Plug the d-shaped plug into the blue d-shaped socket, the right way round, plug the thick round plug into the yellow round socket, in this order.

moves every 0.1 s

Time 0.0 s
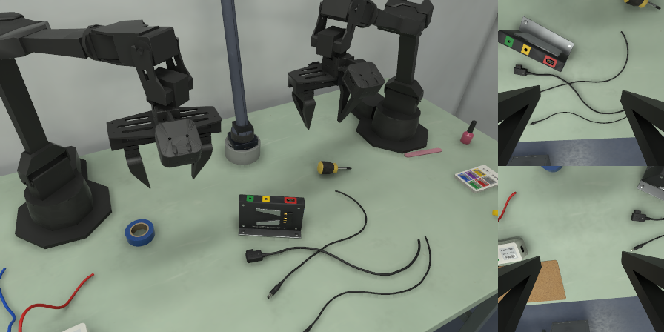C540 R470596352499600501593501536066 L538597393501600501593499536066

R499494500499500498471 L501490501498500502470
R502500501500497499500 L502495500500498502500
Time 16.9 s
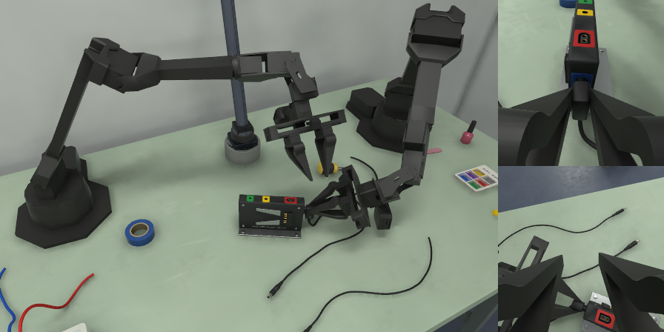C540 R532613372524579443405507470029 L535643382412548505504497600013

L476491515499505501500
L472491518499506501500
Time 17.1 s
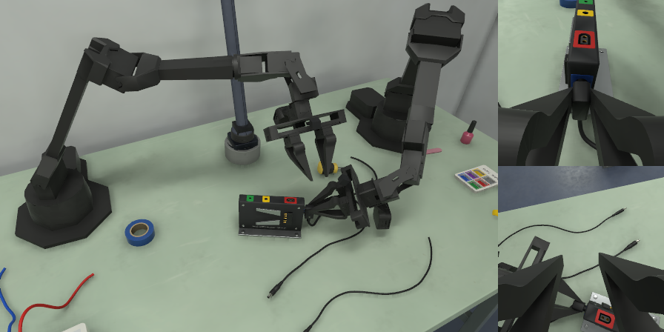C540 R532613372524579443405507470029 L534643382412548504503496600013

L470492520499507502500
L469492521499508502500
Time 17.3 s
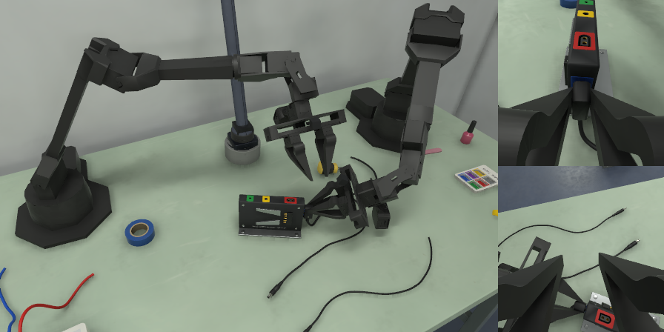C540 R532613372524579443405507470029 L534643383412548504503496600013

hold
L471492521
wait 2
L481491514498505501500
L490490507498502501500
L497491502498501500500
L502492499498499500500
L504492498
L503492498
L502491499498500500500
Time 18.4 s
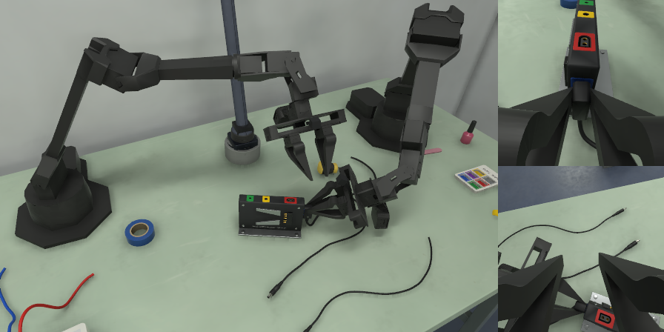C540 R532613372524579443405507470029 L534643382412548504503496600013

L500491500
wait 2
R496491495501504497494 L499491501498500500513
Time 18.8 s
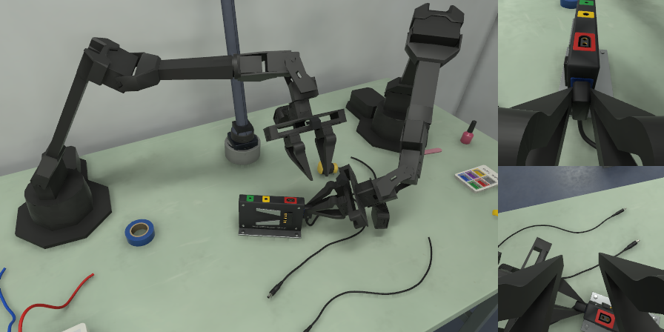C540 R532613372524579443405507470029 L534643382412548504503496600014

R493508490502509499500
R488520483503516500500 L499490500
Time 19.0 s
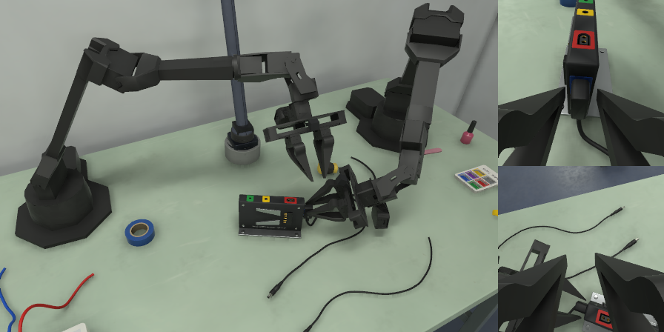C540 R531614371522579443404509474023 L534644383413549504503496600026

R485529477504521500500 L500488500
R483532474504524500500 L505483500
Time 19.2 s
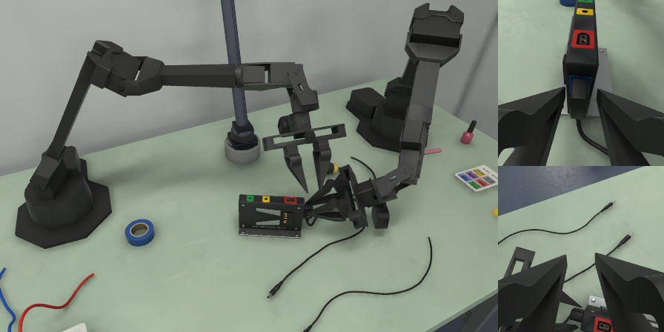C540 R529619368515581443401509486023 L534644383413549504503496600026

R482530474505525499500 L511476500497500501500
R481529474505526499500 L521469499
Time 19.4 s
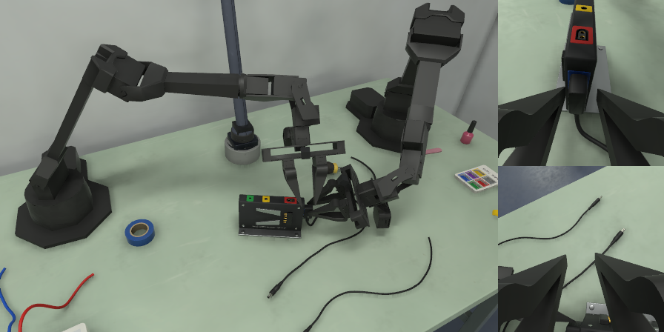C540 R526625364508582444400509499023 L535644383413549505503495600026

R481528475505526499500 L529462498
R483526474505526498500 L538459499
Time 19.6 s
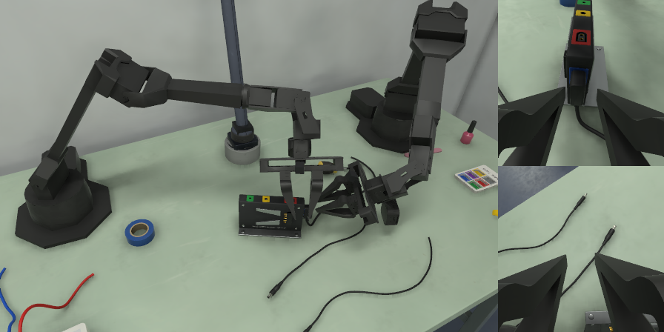C540 R524630361501584445401510513023 L540640383413549505503496600026

R485525474505525497500 L544458502
R486525473505525497500 L546459505
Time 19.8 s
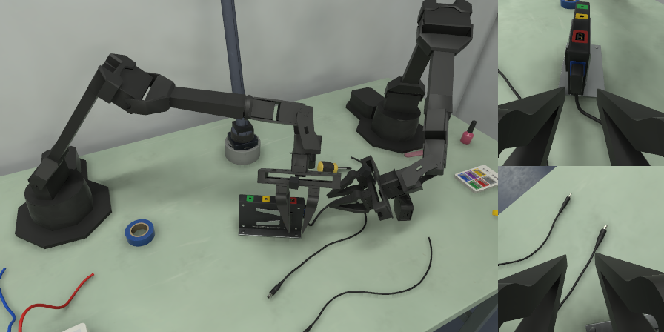C540 R521635357494585448404510527023 L546637383413549505503496600026

R486524473504525497500 L545460508
R486524475504525497500 L539464508
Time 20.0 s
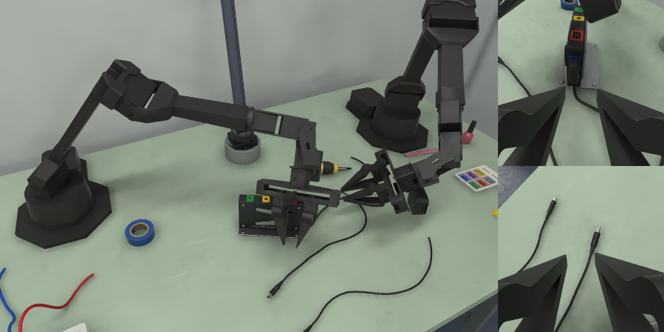C540 R519639353488587451409510540023 L553633384413549505503496600026

R488522479504524497500 L531469507
R490520483504522497500 L520475505
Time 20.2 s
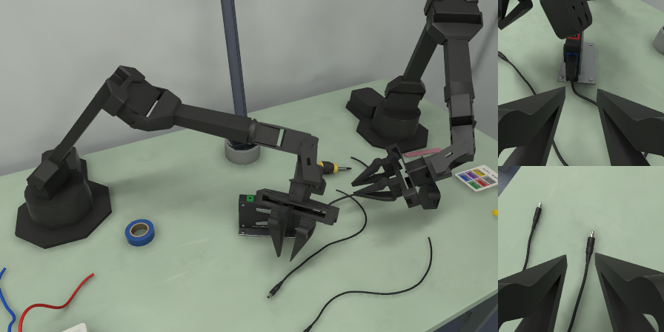C540 R517644350483588455415509551023 L558630385413549504503496600026

R493517487504519497500
R496513490503515498500
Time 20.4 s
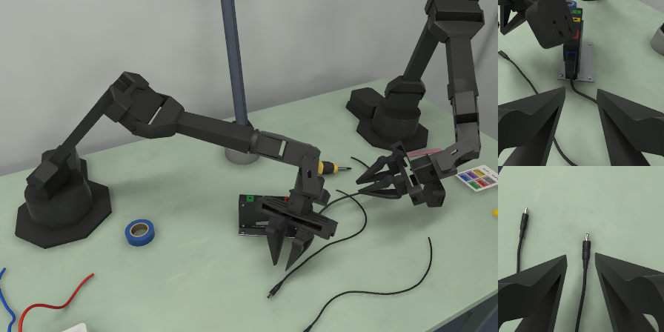C540 R515648348479589459420509560023 L559630385413549504503496600026

R498508493502511498500
R500503496
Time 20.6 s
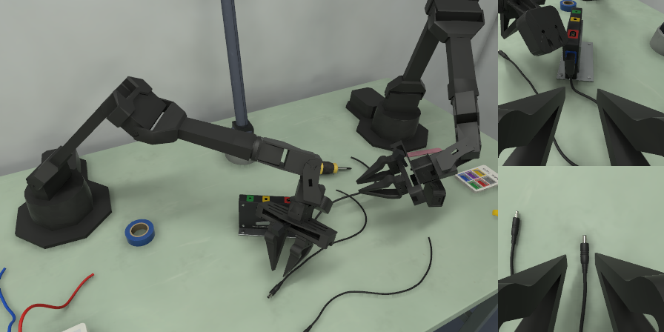C540 R515650347477589461424508564023 L559630386413549505503496600026

R501498497500504498500 L501485501
hold
